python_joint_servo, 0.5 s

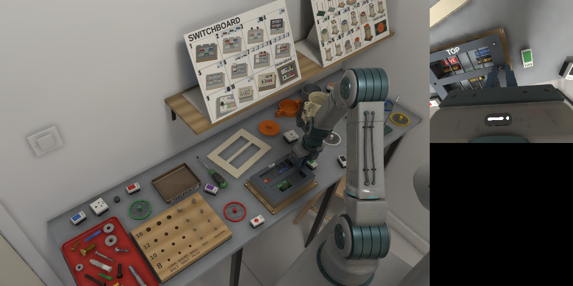R joints 43 36 2 122 10 16 -32, 402 -290 77, 13 -3 -99, -34 -94 -1, 17. Torso joints 552. Base. Camera 13 599 1182, 47 -48 -74, -72 -70 0
arm.servo_j([0.759, 0.627, 0.029, 2.123, 0.170, 0.276, -0.551])
arm.gripper.move(0.017)
torso.move(0.552)
base.move(0.000, 0.000, 0.000)

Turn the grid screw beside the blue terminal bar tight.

arm.servo_j([0.650, 0.667, -0.073, 2.034, 0.125, 0.442, -0.475])
